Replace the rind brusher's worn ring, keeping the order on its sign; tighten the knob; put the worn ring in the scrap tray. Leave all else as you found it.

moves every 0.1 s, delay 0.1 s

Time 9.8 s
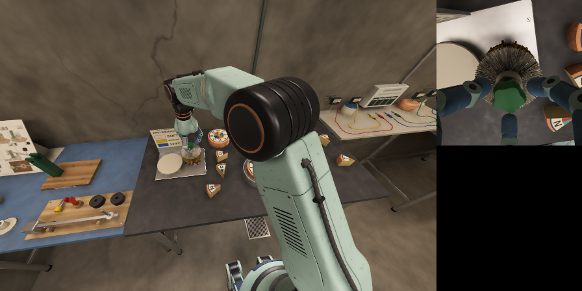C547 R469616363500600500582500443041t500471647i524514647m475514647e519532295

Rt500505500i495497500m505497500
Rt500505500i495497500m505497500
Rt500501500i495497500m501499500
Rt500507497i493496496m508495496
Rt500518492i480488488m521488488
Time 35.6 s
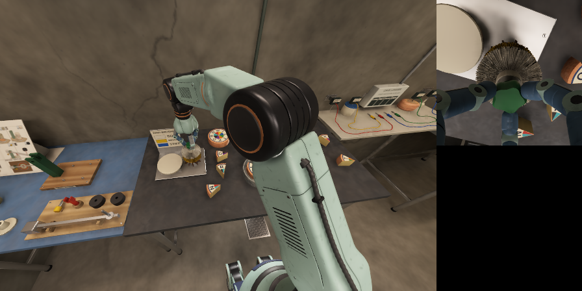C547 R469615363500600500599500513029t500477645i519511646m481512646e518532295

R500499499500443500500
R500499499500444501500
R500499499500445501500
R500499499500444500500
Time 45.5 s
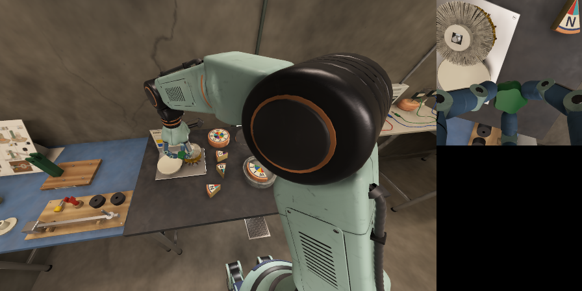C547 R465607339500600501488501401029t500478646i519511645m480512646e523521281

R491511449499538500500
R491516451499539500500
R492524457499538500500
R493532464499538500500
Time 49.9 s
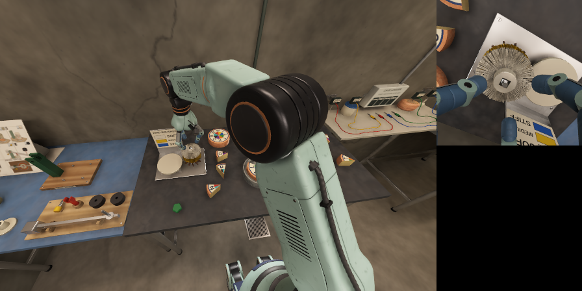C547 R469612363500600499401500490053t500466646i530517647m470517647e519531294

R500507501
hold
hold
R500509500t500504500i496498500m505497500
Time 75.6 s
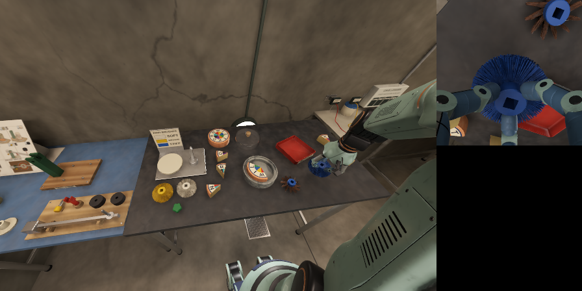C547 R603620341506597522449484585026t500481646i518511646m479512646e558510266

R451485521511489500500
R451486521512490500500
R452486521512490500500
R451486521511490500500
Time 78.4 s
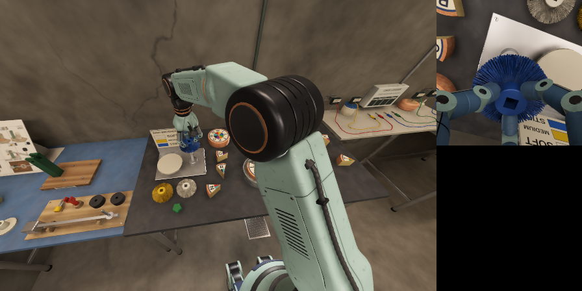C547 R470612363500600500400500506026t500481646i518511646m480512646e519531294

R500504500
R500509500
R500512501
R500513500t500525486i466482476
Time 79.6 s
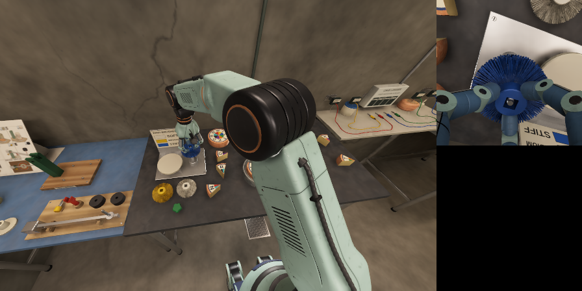C547 R470623363500600500400500506026t500481646i518511646m480512646e518533297

R500526500
R500527500
R500525499
R500519500
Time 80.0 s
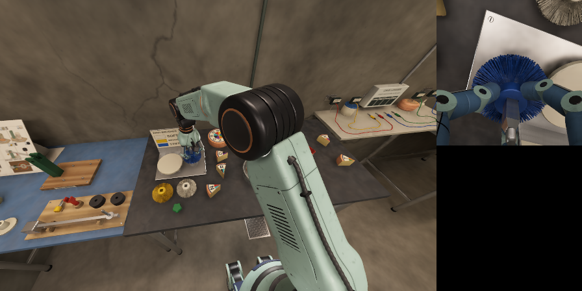C547 R470633363500600500400500506026t500481646i518511646m480512646e517536299

R500513500
R500507500
hold
hold
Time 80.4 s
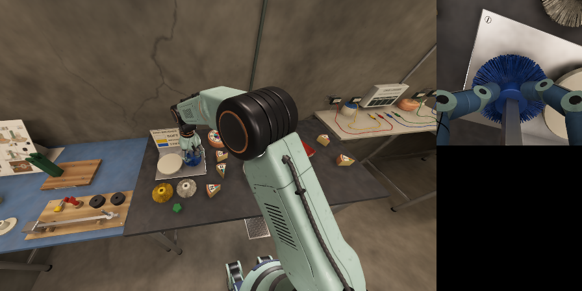C547 R470638363500600500400500506028t500480646i519511646m479513646e516538300

R500501500t500513494i481490490m519490491
R500500500t500500501i499500500m501500500
Rt500498500i502501500m498501500
Rt500496500i503502500m497502500
Rt500488499i509505500m492505500
Rt500484500i511506500m489506500
Rt500489500i508504500m492504500
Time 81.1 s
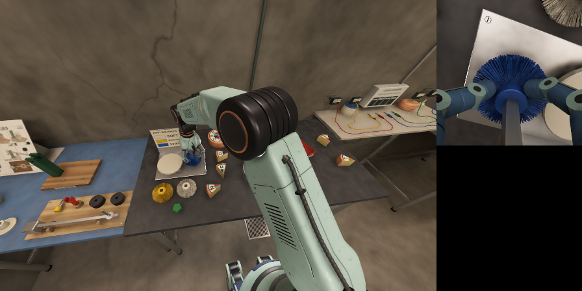C547 R470638363500600500400500506046t500469646i526516647m472517646e516538300

Rt500496500m498501500
R500494500
R500484500
R500471500
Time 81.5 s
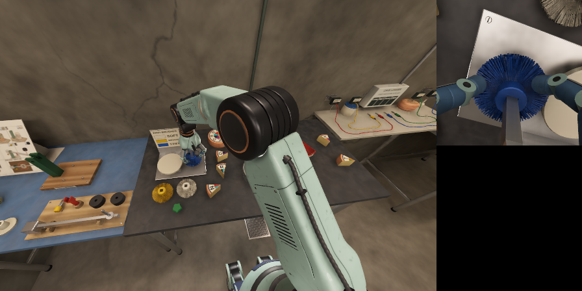C547 R470636363500600500400500506054t500465646i530517646m469518646e516537300

R500459500
R499453499
R498452498
R491460489
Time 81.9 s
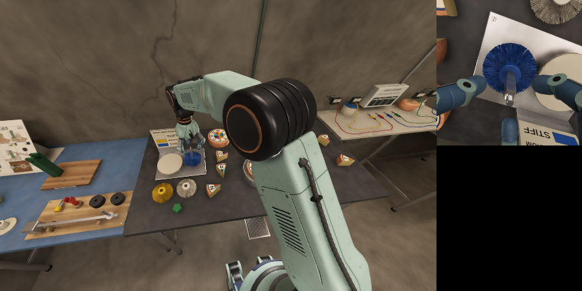C547 R469615362500600500400500506053t500465646i530517646m470518646e519531295

R481474476
R473489466
R470500461
R469505460
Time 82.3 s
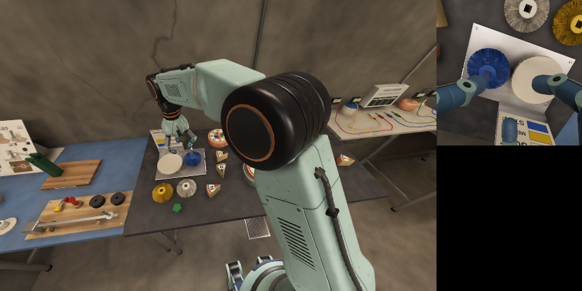C547 R459609349500600500400500506053t500465646i530517646m470518646e517527287

R470507462
R471512462
R473518465
R477525470
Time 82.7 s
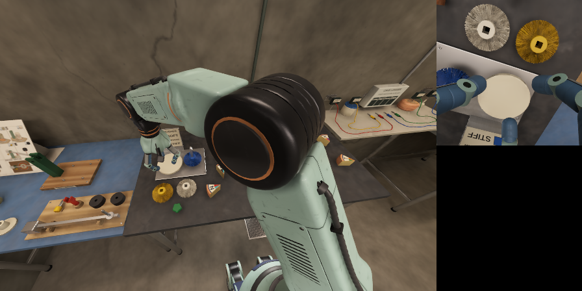C547 R448613334500600500400500506053t500465646i530517646m470518646e513526283

R481532476
R486536483
R491540488
R496535493
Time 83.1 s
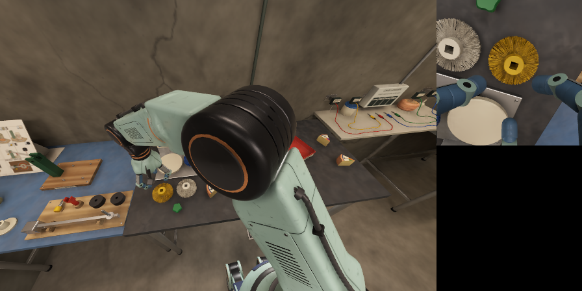C547 R440630324500600500400500506053t500465646i530517646m470518646e505530282

R498526497
R500515499
hold
hold
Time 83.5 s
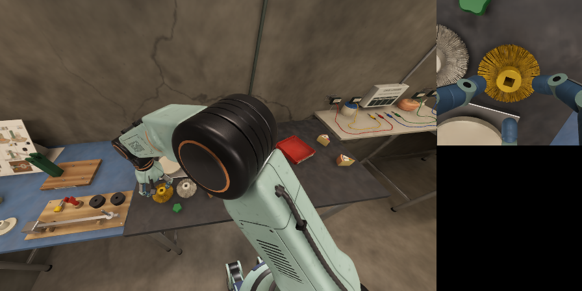C547 R439637324500600500400500506053t500465646i530517646m470518646e503533283

hold
hold
R500511500t500504500i496498500m503498500
R500521500
R500524500t500504500i496498500m503498500
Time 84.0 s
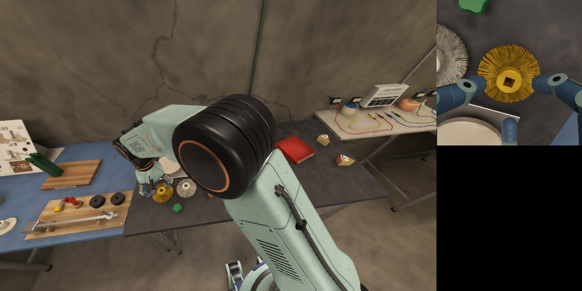C547 R439640324500600500400500506050t500467646i529517646m471517646e502534284

R500521500t500504500i496497500m503498500
R500513499t500504500i496497500m503498500
Rt500504500i496497500m503498500
Rt500504500i496498500m503498500
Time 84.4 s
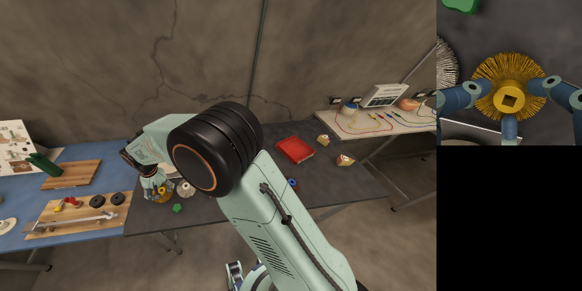C547 R439648323500600500400500506040t500472646i524514646m475515646e500537285

Rt500504500i496498500m503498500
Rt500504500i496498500m503498500
Rt500504500i496498500m503498500
Rt500504500i496498500m504498500
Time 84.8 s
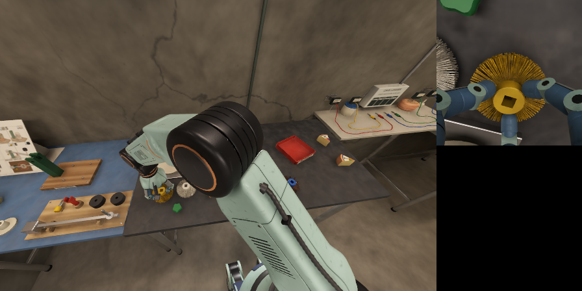C547 R439647323500600500400500506032t500477646i520511647m478513646e500537285

Rt500504498i494496497m506497498
Rt500514493i481489489m519489490
Rt500524487i470482478m530483480
Rt500526485i467481475m533481476
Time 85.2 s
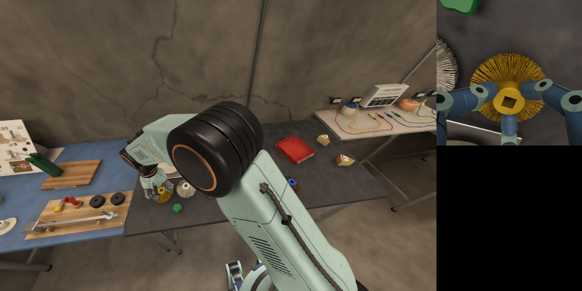C547 R439647323500600500400500506028t500479646i518510646m479512646e500537285

Ri468482476m532482477
R500498500m532482478
R500490500
R500480501
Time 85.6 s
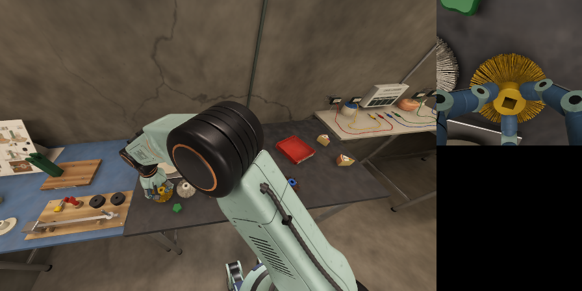C547 R439646323500600500400500506027t500480645i518510646m480512645e501536285

R500467501
R501457502
R504453505
R507453509
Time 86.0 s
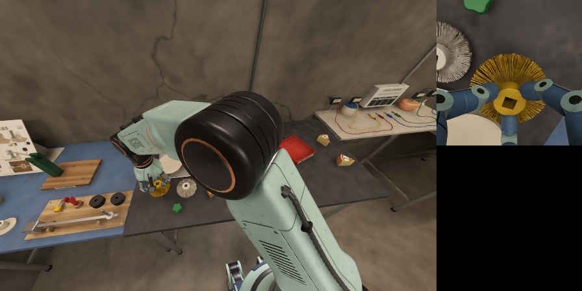C547 R440631324500600500400500506027t500480645i518510646m480512645e504532283

R511456515
R515460520
R520467527
R525474533500499500500
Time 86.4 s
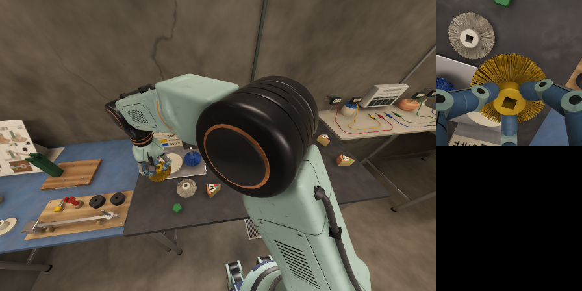C547 R446611333499600500400499506027t500480645i518510646m480512645e512526282

R529483538
R529490538
R529494539
R529497539
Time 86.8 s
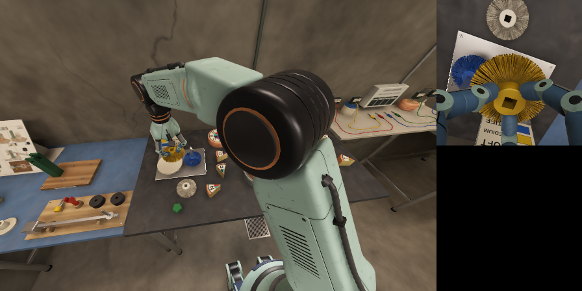C547 R459605350499600500400499505027t500480645i518510646m480512645e517527288

R527504536
R524510530
R515516519
R506516507
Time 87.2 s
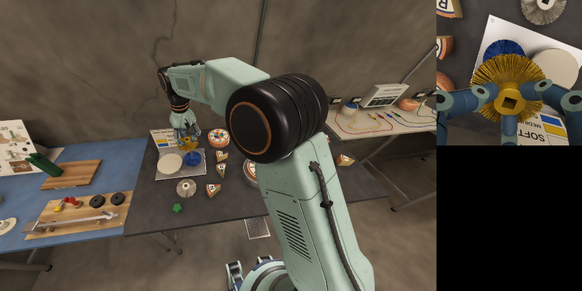C547 R469608362499600499400499505027t500480645i518510646m480512645e519530293

R501510501
hold
hold
hold
R500505500
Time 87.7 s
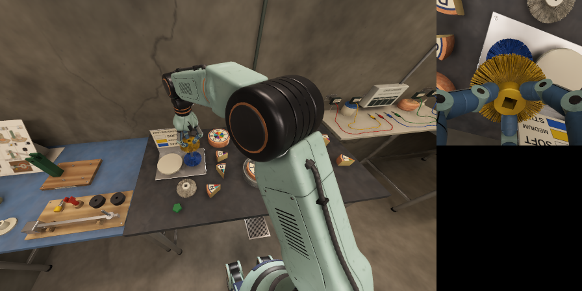C547 R469612363500600500400500505027t500480645i518510646m480512645e519531294

R500510500
R500513500
R500512500
R500511500
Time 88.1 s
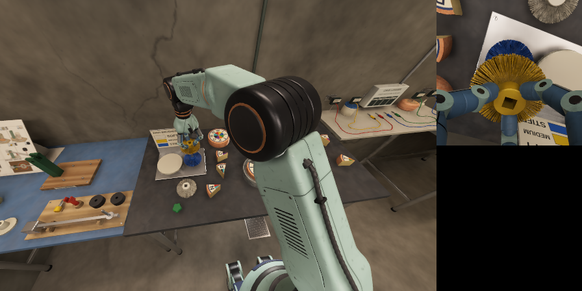C547 R469615363500600500400500505027t500480645i518510646m480512645e519532295

R500510500
R500506500
R500502500
hold
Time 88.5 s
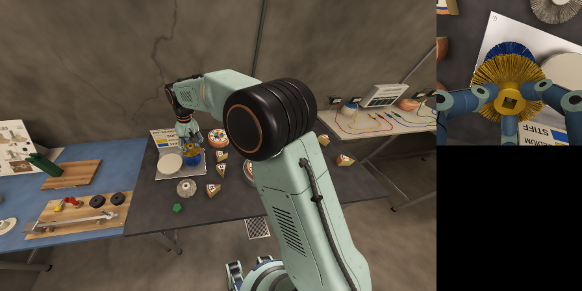C547 R469619363500600500400500505027t500480645i518510646m480512645e518533296

hold
R500507500
R500515500
R500521500
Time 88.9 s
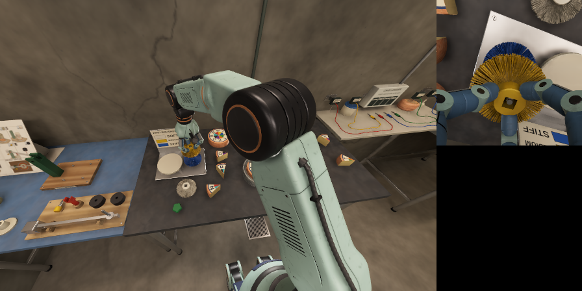C547 R469623363500600500400500505027t500480645i518510646m480512645e518533296

R500521500
R500517500
R500512499
R500507500t500524487m533482477
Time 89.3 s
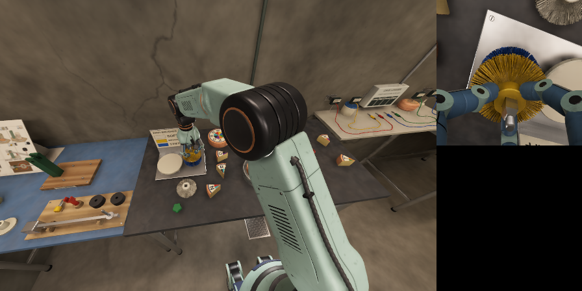C547 R469630363500600500400500505027t500480645i518510646m480512645e517535298

R500502500
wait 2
R500501500t500518491i474486484m526486485
R500500500t500506497i490495496m510495496
Rt500499500i501500500m499500500
Rt500497500i502501500m498501500
Rt500496500i504502500m496502500
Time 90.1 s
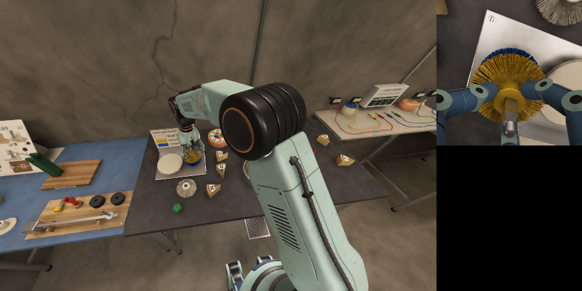C547 R469630363500600500400500505030t500478645i519511646m478512646e517535298

Rt500488500i511507500m491506500
Rt500489501i511507500m490506500
Rt500492501i508505500m495503500
R500495500m499501501
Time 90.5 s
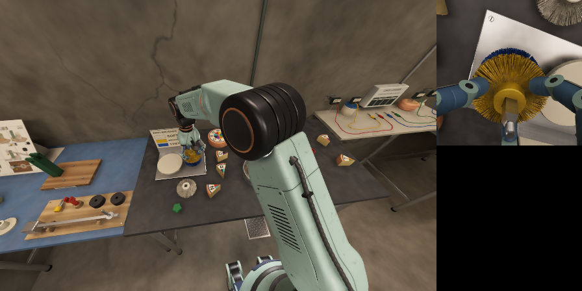C547 R469630363500600500400500505051t500467646i529517646m470518646e517535298

R500486500i500500501
R500474500
R500462500
R499458494
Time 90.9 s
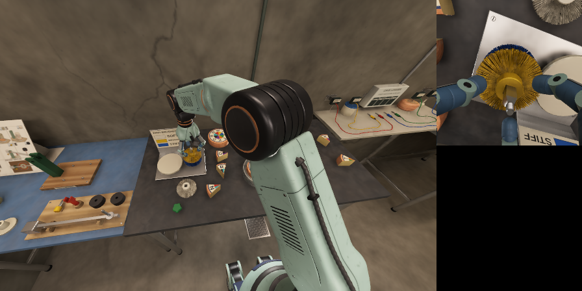C547 R469619363499600500400499505053t500466646i530518647m470518647e518532296

R497464481
R495476467
R495492456
R494507453
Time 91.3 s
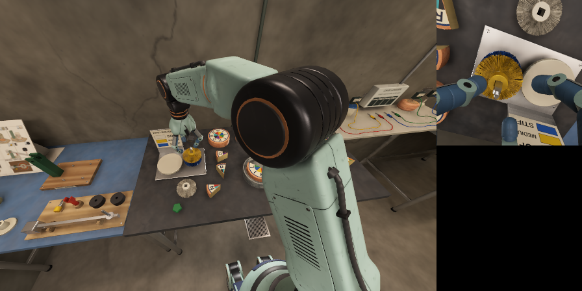C547 R468609350499600501400499505053t500466646i530517647m470518647e522524286

R494516455
R495525461
R497533471
R498539479
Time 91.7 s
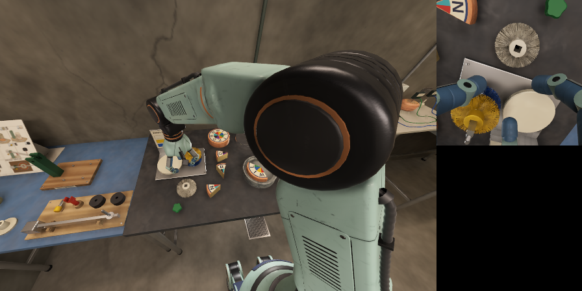C547 R466620333500600501400500505053t500466646i530517647m470518647e523520279

R498541487
R499536493
R500528497
R500517499500501500500
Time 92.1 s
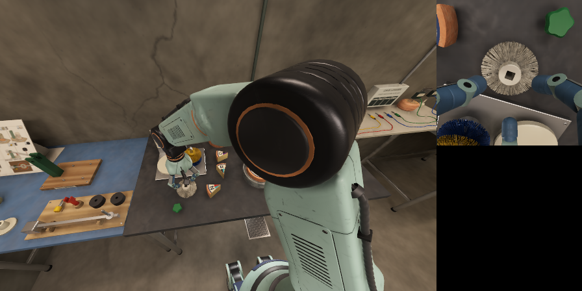C547 R465635329500600500400500505053t500466646i530517647m470518647e519523282

R500508500
hold
hold
R500511500t500504501i495497500m504497500
